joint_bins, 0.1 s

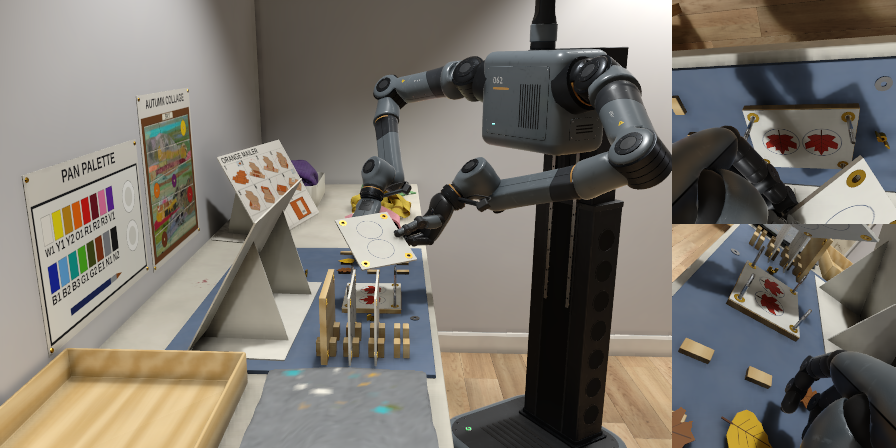R joints 40 80 -89 121 9 -22 62, 445 -192 48, 1 0 -100, 79 62 0, 28, tips 17 16 108, 27 76 109, 6 44 75, -13 40 67. L joints 37 59 -80 126 -7 -52 -66, 520 74 162, 99 -11 -11, 14 41 90, 0, tips 17 -39 124, 24 -53 125, 6 -53 125, -13 -53 121. Torso joints 735. Base. Camera 1277 1236 557, -44 -86 -26, -89 46 -2

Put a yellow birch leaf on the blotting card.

128 128 128 128 128 128 128 73 128 128 128 128 128 128 128 128 128 128 128 128 129 130 122 123 119 136 118 0 128 128 128 128 128 128 128 128 128 128 128 128 128 128 128 128
